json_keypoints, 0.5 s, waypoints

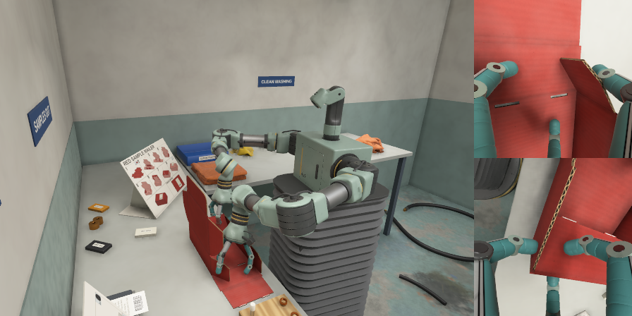R 461 -67 56, 13 11 -99, 99 2 14, 38, tips 0 -29 134, 21 11 134, -24 14 134. L 494 170 29, 32 27 -91, 68 61 41, 110, tips 0 64 147, 57 -26 146, -56 -29 146. Base. Camera 719 945 701, -29 -90 -33, -95 30 2
{"right": {"points": [444.8, -80.1, 174.7, 431.9, -67.8, 52.5, 489.5, -66.6, 60.4], "thumb": [0.0, -29.0, 134.0], "index": [21.5, 11.4, 133.8], "middle": [-24.1, 14.0, 134.5]}, "left": {"points": [456.0, 137.7, 137.9, 537.8, 209.3, 55.4, 449.9, 129.8, 1.7], "thumb": [0.0, 63.8, 146.8], "index": [56.6, -25.6, 145.5], "middle": [-56.1, -29.0, 145.6]}, "base": [0.0, 0.0, 0.000]}

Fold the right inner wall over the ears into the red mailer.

{"right": {"points": [454.0, -78.4, 150.0, 445.8, -81.2, 29.6, 472.0, -75.0, 30.7], "thumb": [0.0, -13.6, 127.3], "index": [11.7, 5.4, 127.3], "middle": [-8.8, 4.5, 125.6]}, "left": {"points": [456.4, 139.0, 124.5, 538.6, 212.2, 43.5, 450.6, 132.9, -11.9], "thumb": [0.0, 62.6, 147.4], "index": [53.7, -31.0, 147.2], "middle": [-56.4, -32.9, 146.3]}, "base": [0.1, 0.0, 0.000]}
